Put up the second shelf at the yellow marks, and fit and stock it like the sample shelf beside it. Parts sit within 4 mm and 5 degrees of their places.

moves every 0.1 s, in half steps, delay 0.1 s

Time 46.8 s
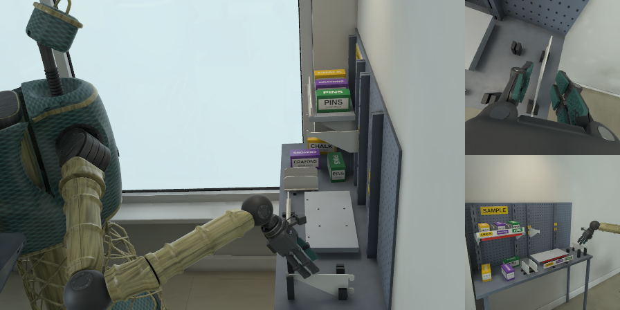C529 R529753542557582494490500401044e389718492

hold
hold
hold
R504508500499500498486
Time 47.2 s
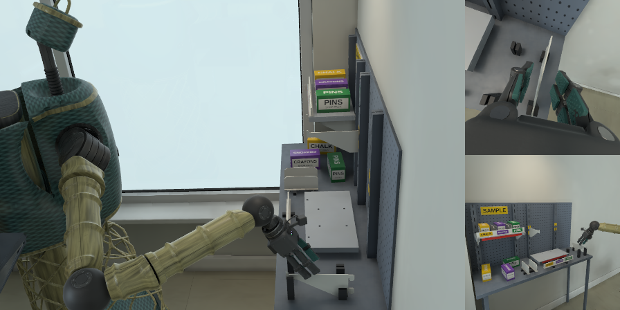C529 R529753542557582494490500401044e389718492

R509514499
R515524498
R522532498
R527540498500502500500
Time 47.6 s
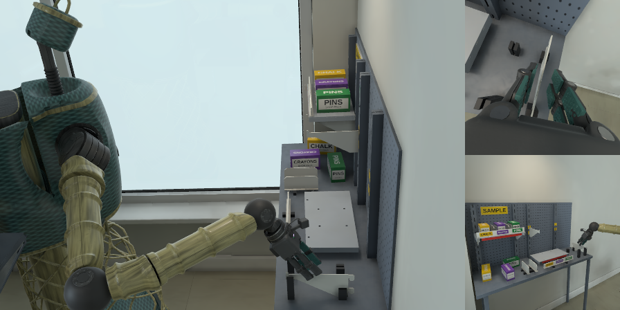C529 R532757542558581494490500401030e391717492

R528540497
R527538498498500501500
R522536498
R517524501
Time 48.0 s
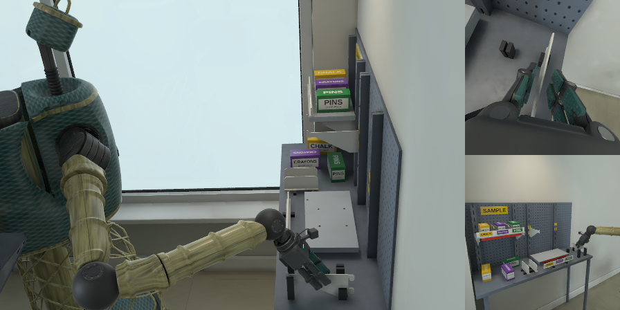C529 R538766541557582493489499401030e397713493

R508514502
R504502502
hold
R497496507
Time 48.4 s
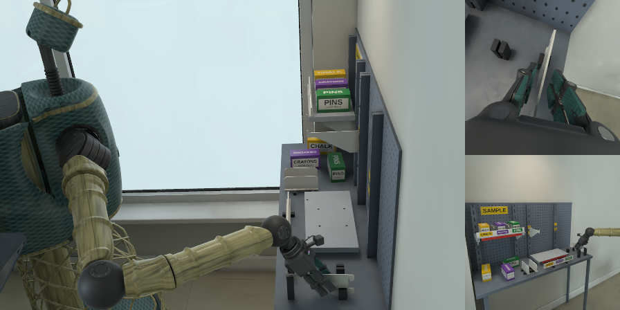C529 R541770540557582493489500401030e399712493

hold
hold
hold
R499496505
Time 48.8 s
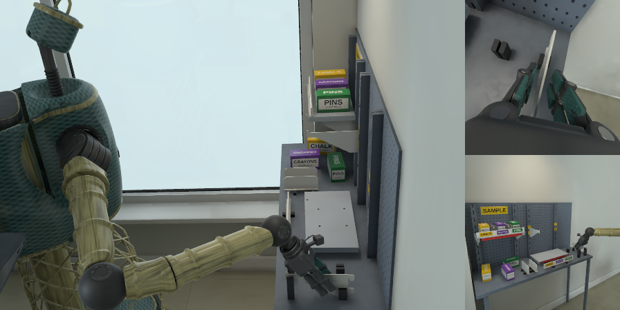C529 R541770540557582493489499401030e399712493

R498494508
R496496509
hold
hold
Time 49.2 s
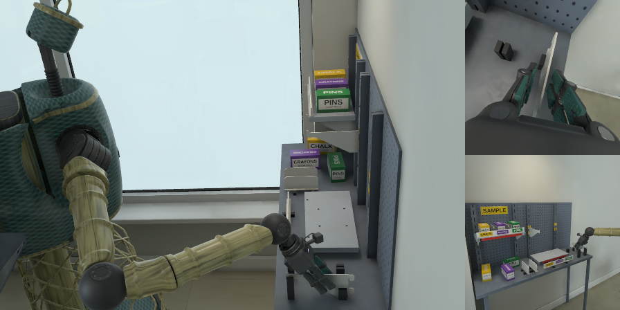C529 R540769541557582493489499401030e399712493

hold
R500502500500500500470
hold
hold
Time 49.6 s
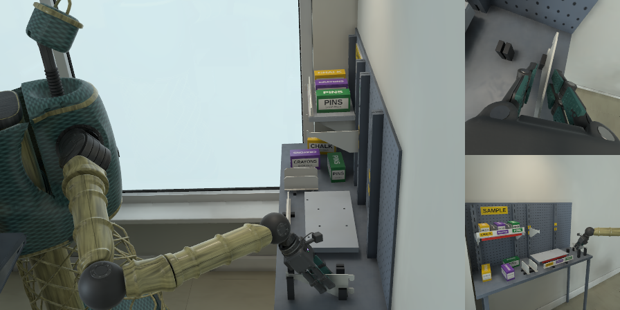C529 R540769541557582493489499401024e399712493

hold
hold
hold
hold
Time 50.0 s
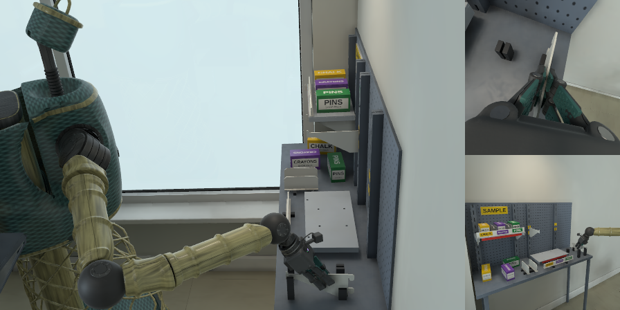C529 R540769541557582493489499401003e399712493

hold
R501492502
R501480502
R499458503
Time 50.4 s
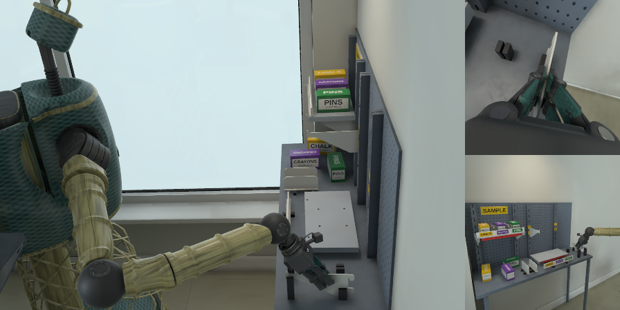C529 R540768541557582493489499401003e399712493

R500440507
R503428521
R509422539
R517420560
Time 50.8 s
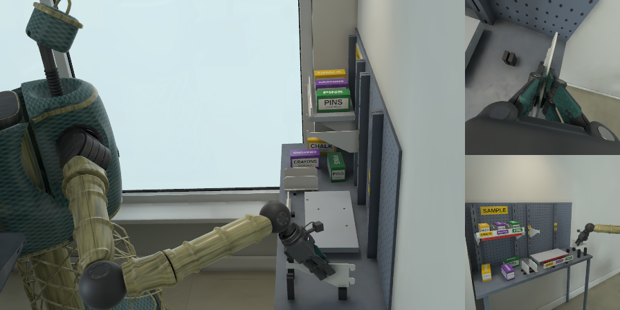C529 R541755543557582493489500401003e401710494

R522418576
R522416584
R523416586
R523416586
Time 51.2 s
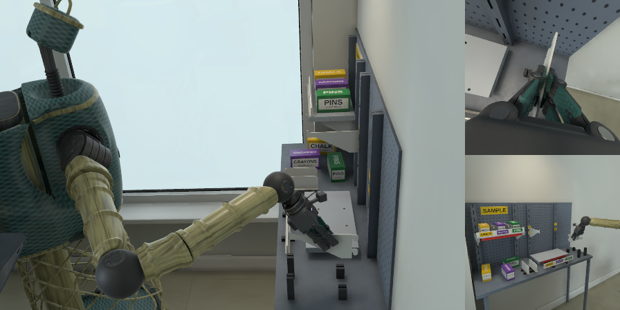C529 R546739558557582493489499401003e415699497

R524420583
R527426580
R528434574
R529442569
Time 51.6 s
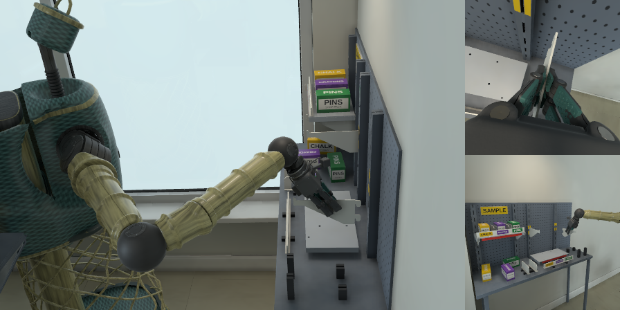C529 R552722575557582493489499401003e429684505

R527452561
R523466542
R514482524
R508494505
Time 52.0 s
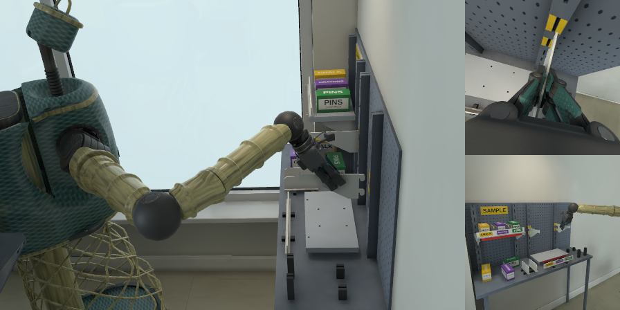C529 R557712588557582493489499401003e437675510

R505502492502500499500
hold
hold
hold
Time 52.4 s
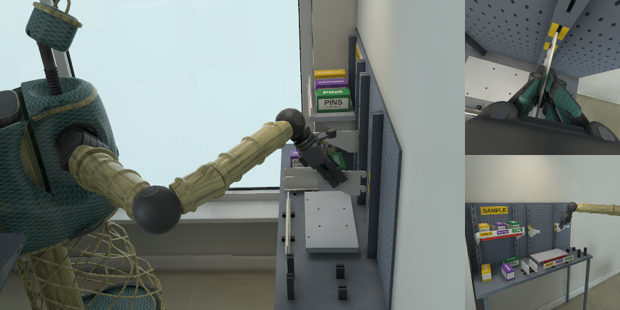C529 R558713587557582493489500401003e436676510

hold
hold
hold
hold
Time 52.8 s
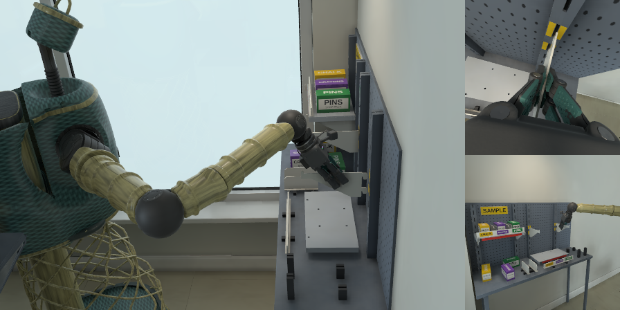C529 R558712587557582493489500401003e437675511

hold
hold
hold
R500504496
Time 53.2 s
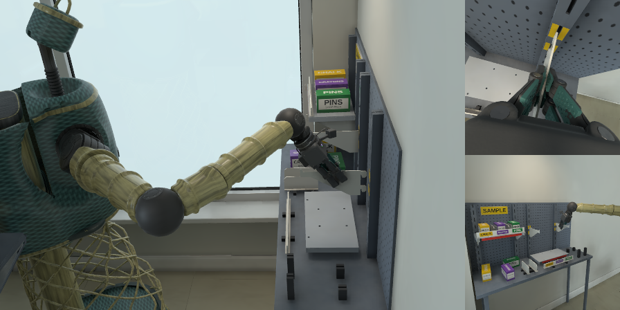C529 R557712588558582493489499401003e437675511

R502506492
R503506489
hold
hold
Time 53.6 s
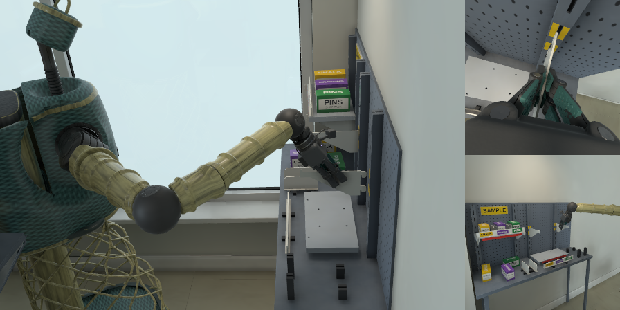C529 R558713587557582493489499401003e436676510

hold
hold
hold
hold
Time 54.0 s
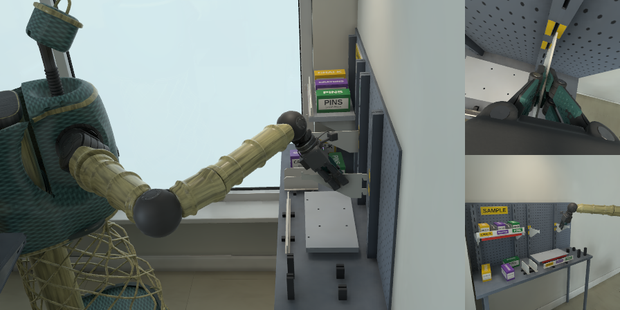C529 R558713586557582493489500401003e436676510

hold
hold
hold
R498498501
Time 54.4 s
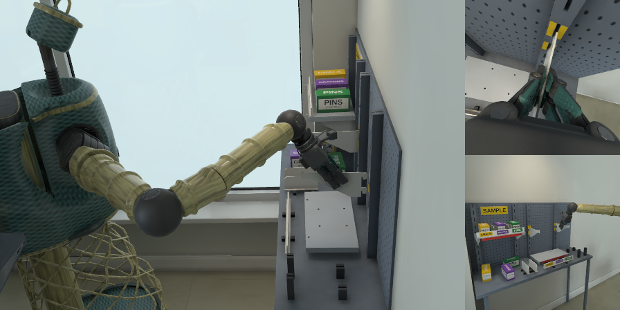C529 R558712587557582493489499401003e436676510

R500498500502498499500
R502496499
R502496499502498499500
hold
